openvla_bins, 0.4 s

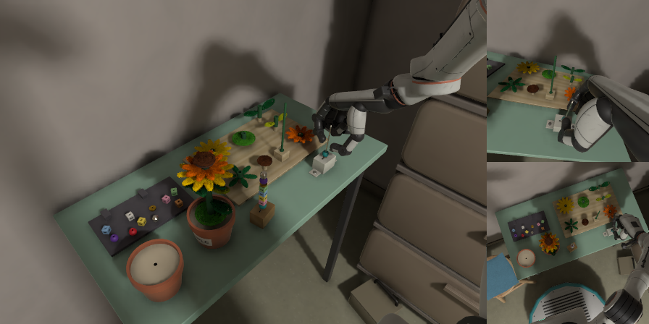R 213 -39 849, -29 81 50, -49 -58 65, 9, tips 24 45 155, 25 89 157, 9 62 105, -14 57 93, -30 55 84. Base. Camera 1368, -2 -74 -67

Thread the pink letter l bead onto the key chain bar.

136 88 103 117 97 121 16 128 128 128 128 128 128 128 128 128 128 128 128 128 128 128 128 128 128
